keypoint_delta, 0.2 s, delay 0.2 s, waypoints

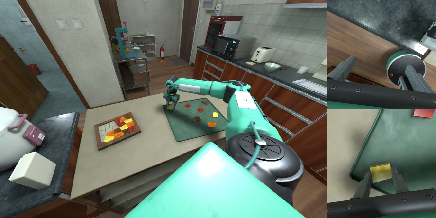R 60 571 659, 1 100 0, 82 0 -57, 42. L -638 372 -14, 0 100 0, 79 0 61, 110. Base. Head -37 42. Camera 1429, 0 67 74, 100 0 0

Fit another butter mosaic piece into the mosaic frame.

R441469471499500475500500525 L500500499499500501499500501 B500500500 E504500
